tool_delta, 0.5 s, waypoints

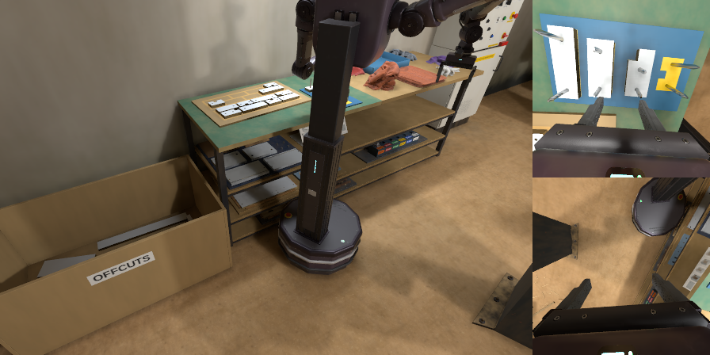R 846 498 1362, 0 100 0, -82 0 57, 110. L 382 679 1891, 0 100 0, 51 0 -86, 63. Base. Camera 1635, 0 61 79, 100 0 0

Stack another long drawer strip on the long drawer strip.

R500500500500500500500 L363373532500500498500 B500500500
